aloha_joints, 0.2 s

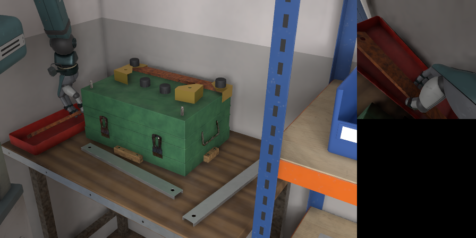R joints -1 81 75 18 -60, 578 -14 49, -20 -52 -83, 46 70 -55, 30, tips 16 23 124, 22 68 125, 5 68 125. Torso joints 794. Base. Camera -583 -465 634, 88 9 -46, 9 -100 -1
[-0.014, 1.412, 1.307, 0.306, -1.041, 0.31, 0.016, 0.023, 0.124, 0.022, 0.068, 0.125, 0.005, 0.068, 0.125, 0.794, 0.000, 0.000, 0.000]

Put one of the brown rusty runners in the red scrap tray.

[-0.014, 1.438, 1.284, 0.302, -1.042, 0.16, 0.018, 0.045, 0.118, 0.020, 0.052, 0.120, 0.005, 0.061, 0.123, 0.794, 0.000, 0.000, 0.000]
